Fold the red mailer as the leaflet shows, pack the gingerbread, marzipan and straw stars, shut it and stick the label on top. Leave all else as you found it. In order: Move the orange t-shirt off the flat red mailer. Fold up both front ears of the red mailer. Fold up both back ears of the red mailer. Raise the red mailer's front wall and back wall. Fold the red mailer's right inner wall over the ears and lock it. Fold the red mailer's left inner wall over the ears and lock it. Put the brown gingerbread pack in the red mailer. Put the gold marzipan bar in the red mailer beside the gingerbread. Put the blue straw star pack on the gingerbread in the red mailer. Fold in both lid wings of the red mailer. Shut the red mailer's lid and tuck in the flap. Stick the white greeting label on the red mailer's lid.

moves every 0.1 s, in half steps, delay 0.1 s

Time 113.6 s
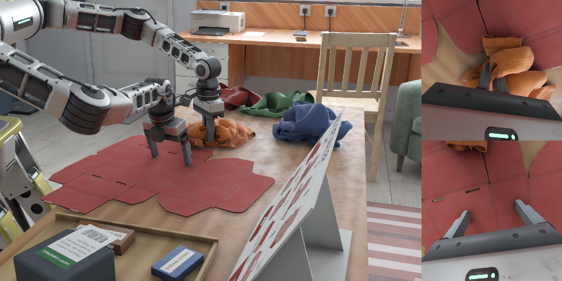C520 R468629565513597523586500450100e433569487 L493627598501600501450499587011e437546634

L494512487496460502500
L494512487496460502500e498500499
L494512487496458502500e503500495
L494512487494458501500e500502500
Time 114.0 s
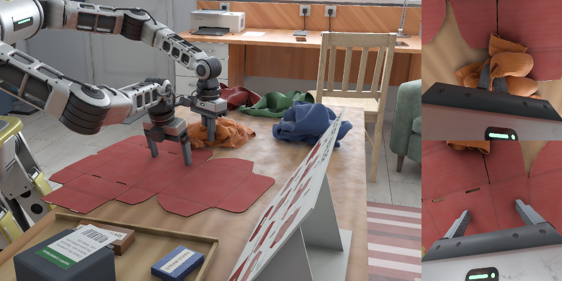C520 R468629565513597522586500450100e433569487 L493627598501600502428499570010e437546634

L495512485494458501500
L495512485493458503500
L495512485493460503500
L495512485494460501500
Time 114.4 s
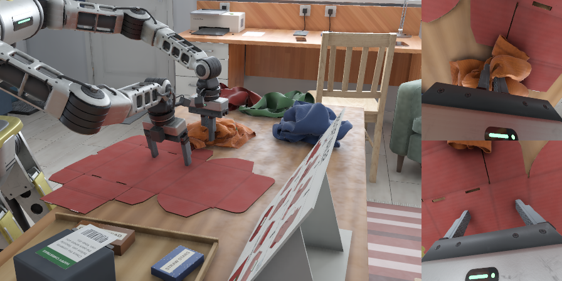C520 R468629565513597522586500450100e433569487 L493627599501600502412500547010e437546634

L494512484494458501500
L495512482493458503500
L495512482493458503500
L495512482494458501500e502500497
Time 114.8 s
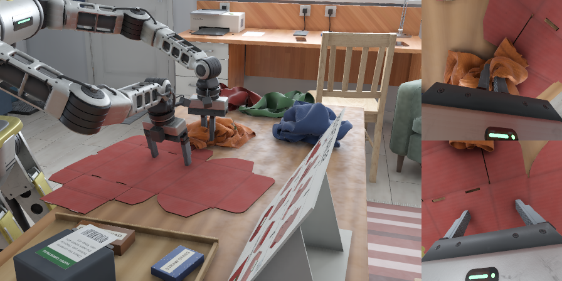C520 R468629565513597522586500449100e433569487 L493627599501600502402501521010e437546634

R502520501 L495512482494458501500
L495512482493458503500
L496512481492460502500
L495512482494474501500
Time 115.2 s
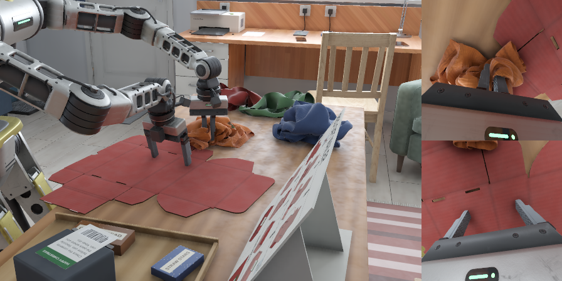C520 R468629565513597522586500449100e433569487 L493627599501600502400501493010e437546634

L495512482494488501500
hold
hold
hold
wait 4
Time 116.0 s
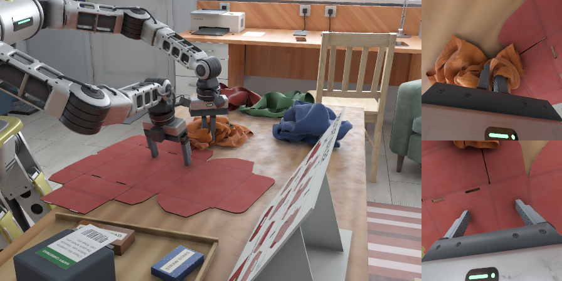C520 R468629565513597522586500449100e433569487 L493627599501600502401502483010e437546634

hold
hold
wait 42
L496510481493482503500
L494510480493468503500
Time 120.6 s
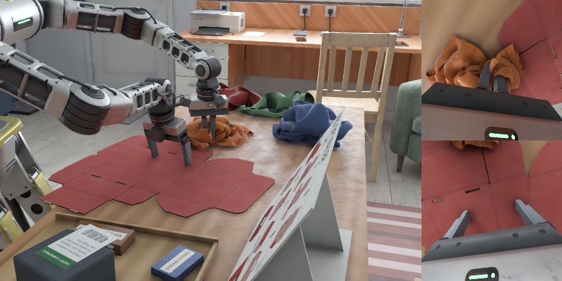C520 R468629565513597522586500449100e433569487 L493627599502600502401502483010e437546634

L494510480493462503500
L496510481493460500500
L496512481493458500500
L493512481493458503500
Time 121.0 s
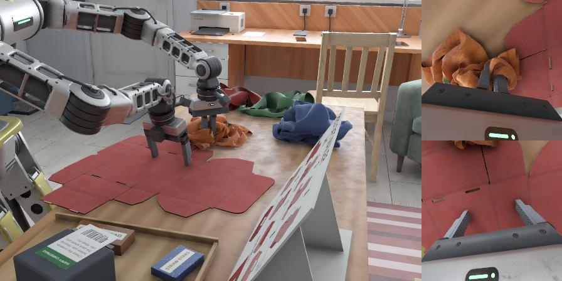C520 R468629565513597522586500449100e433569487 L494627599502600503408503461010e437546634

L494510480493460503500e501500496
L493512478492460502500e502500497
L494512477492458502500
L492512476491458503500
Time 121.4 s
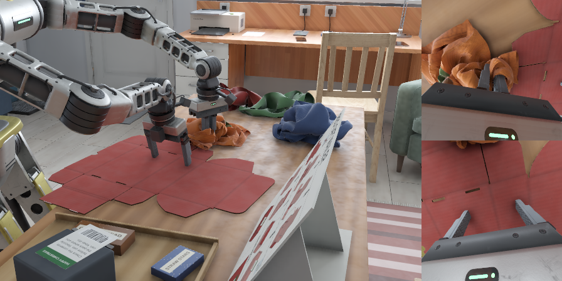C520 R468629565513597522586500449100e433569487 L494627599502600503421504439010e437545634

L493512478493458503500
L491512477492458502500
L491512477492458502500
L492512476491458503500
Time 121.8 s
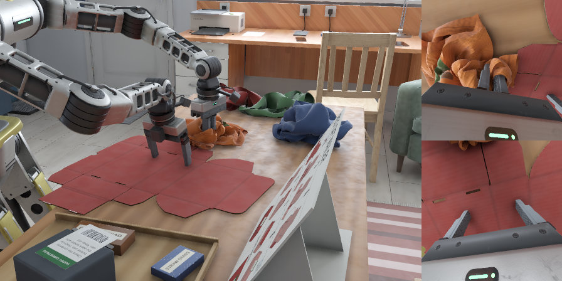C520 R468629565513597522586500449100e433569487 L494627599502600503440504420010e437545634

L490514475492458504500
L493514478493458503500
L493512478493468503500
L491512477492476502500
